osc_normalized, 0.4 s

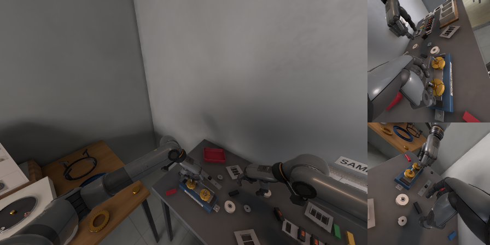R 461 -200 125, 1 0 -100, 52 85 0, 33, tips 17 12 123, 27 80 125, 6 44 75, -13 40 66. L 487 38 70, 0 -1 -100, -1 100 -1, 12, tips 17 -26 107, 26 -66 109, 6 -44 75, -13 -40 66. Base. Camera 138 16 619, 83 15 -54, 18 -98 0

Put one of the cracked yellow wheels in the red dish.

[0.000, 0.000, 0.000, 0.000, 0.000, 0.000, 0.31, 0.000, 0.000, 0.000, 0.000, 0.000, 0.000, 0.000, 0.000, 0.000, 0.000, 0.000, 0.000, 0.000, 0.002, -0.041, -0.002, -0.004, -0.020, 0.74, 0.000, 0.000, 0.000, 0.000, 0.000, 0.000, 0.000, 0.000, 0.000, 0.000, 0.000, 0.000, 0.000, 0.000, 0.000]
